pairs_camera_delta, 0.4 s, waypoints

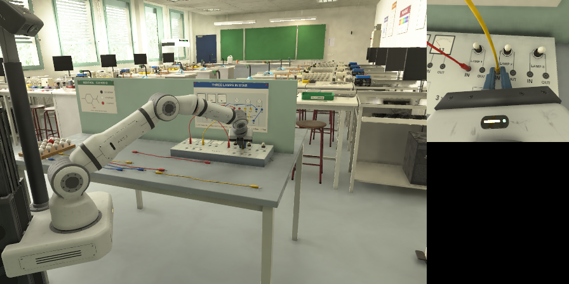R 148 18 1526, 16 53 83, 98 4 -21, 11. Base. Camera 525, -3 -96 -29

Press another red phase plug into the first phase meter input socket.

position x=+0 y=+1 z=-2 rotation rx=-0.6 ry=-0.1 rz=+0.3 grip=+12 | base forward=+0 left=+0 turn_left=+0.0
